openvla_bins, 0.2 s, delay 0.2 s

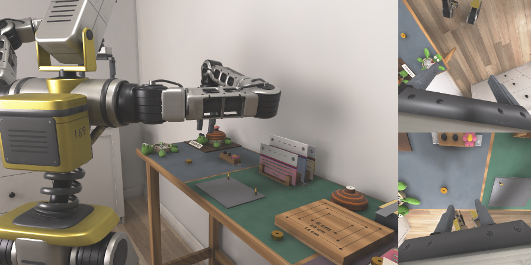R 22 -15 1050, -11 98 13, 71 17 -68, 45. L -386 -201 1116, 0 97 23, -99 -4 16, 110. Base. Camera 383, 0 -97 -23

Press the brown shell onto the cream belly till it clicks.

166 134 102 130 115 123 104 128 128 128 128 128 128 255 128 128 128
